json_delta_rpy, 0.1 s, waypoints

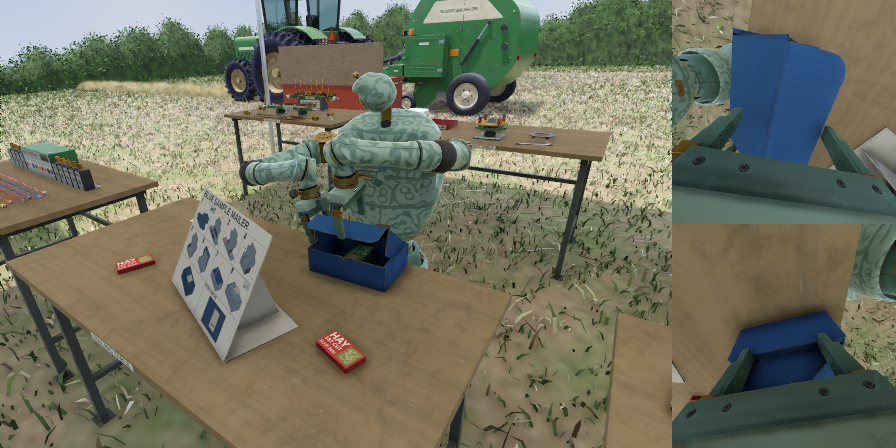R 494 -112 91, 4 24 -97, -99 16 0, 89. L 582 23 186, -19 3 -98, 97 -16 -19, 110. Base. Camera 1479 347 623, -84 -35 -42, -37 93 -4

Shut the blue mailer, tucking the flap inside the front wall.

{"right": {"position": {"x": 1.1, "y": -0.8, "z": -5.6}, "rotation": {"roll": -0.4, "pitch": 0.2, "yaw": 0.0}, "grip": 0.82}, "left": {"position": {"x": 1.1, "y": 1.4, "z": 16.4}, "rotation": {"roll": 0.0, "pitch": -0.5, "yaw": -0.3}}, "base": {"forward": 0.4, "left": -0.7, "turn_left": 0.0}}
